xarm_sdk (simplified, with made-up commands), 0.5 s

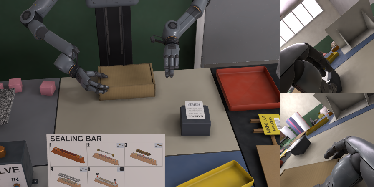R 620 -59 78, -4 94 -34, 100 1 -7, 65, tips 22 7 124, 27 88 125, 6 89 124, -13 40 65. L 685 230 153, 51 -5 -86, -85 8 -51, 26, tips 17 -26 124, 25 -68 125, 6 -68 125, -13 -40 67. Base. Camera 2226 5 1256, -79 5 -61, 8 100 -2
right.set_servo_cartesian([619.9, -59.0, 78.1, -168.3, -69.6, 79.9])
right.set_gripper_position(572)
right.move_thumb(21.6, 7.4, 123.7)
right.move_index(27.4, 88.5, 125.2)
right.move_middle(5.6, 88.5, 124.3)
right.move_ring(-13.2, 40.4, 65.2)
left.set_servo_cartesian([685.5, 230.3, 152.6, -149.2, 0.1, -95.6])
left.set_gripper_position(229)
left.move_thumb(17.1, -25.7, 123.5)
left.move_index(25.4, -68.1, 124.9)
left.move_middle(5.6, -68.0, 124.6)
left.move_ring(-13.1, -40.1, 66.8)
base.move(0.0, 0.0, 0.0)

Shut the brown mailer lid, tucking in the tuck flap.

right.set_servo_cartesian([619.0, -58.4, 74.9, -169.1, -69.5, 80.8])
right.set_gripper_position(581)
right.move_thumb(16.4, 5.3, 123.4)
right.move_index(27.8, 88.5, 125.2)
right.move_middle(5.6, 87.8, 124.2)
right.move_ring(-13.2, 40.5, 65.4)
left.set_servo_cartesian([765.3, 313.6, 123.7, -149.0, 0.1, -95.5])
left.move_thumb(17.1, -25.5, 123.6)
left.move_index(25.5, -68.0, 124.9)
left.move_middle(5.6, -67.8, 124.6)
left.move_ring(-13.1, -40.1, 67.3)
base.move(-0.1, 0.0, 0.0)
